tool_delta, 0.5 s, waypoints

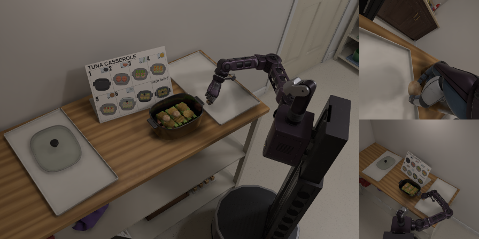R 249 1344 1353, -29 96 6, -19 0 -98, 18, tips 13 18 105, 13 60 105, 6 37 56, -8 35 50, -18 34 45. Base. Camera 1398, 5 74 67, 100 -6 0

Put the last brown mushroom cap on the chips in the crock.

R444537433507500520485t501507499i501494499m500500501r500500500l500500500 B500500500
